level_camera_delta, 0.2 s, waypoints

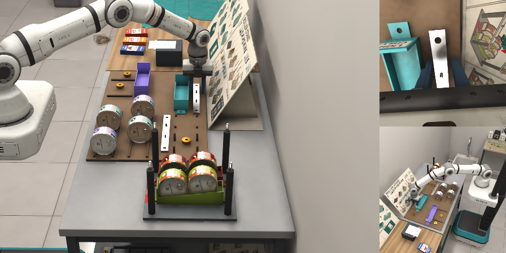R 37 1021 1858, 0 100 0, 100 0 0, 31. Base. Camera 1044, 0 54 84, 100 -1 0

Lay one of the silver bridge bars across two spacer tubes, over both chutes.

R501500480500500500499 B500500500
